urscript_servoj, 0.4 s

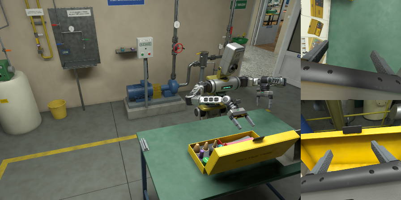R joints 95 48 -75 84 -129 51 34, 688 -267 308, 93 7 -36, 12 -99 10, 98. L joints 102 52 -73 125 -87 96 -17, 396 161 213, 36 -11 -93, -93 -1 -36, 107. Torso joints 365. Base. Camera 1458 -1076 1037, -84 22 -49, 26 96 -2
servoj([1.6521, 0.8300, -1.3083, 1.4609, -2.2441, 0.8901, 0.5970]) # right
rq_move(29) # right
servoj([1.7729, 0.9096, -1.2683, 2.1772, -1.5233, 1.6671, -0.3040]) # left
rq_move(6) # left
set_torso([0.365])
set_base([0.000, 0.000, 0.0000])

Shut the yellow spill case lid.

servoj([1.6330, 0.7312, -1.2819, 1.3309, -2.3783, 0.8659, 0.7608]) # right
servoj([1.7680, 1.0063, -1.2402, 2.2310, -1.4803, 1.6782, -0.3419]) # left
set_base([0.000, 0.000, -0.0001])
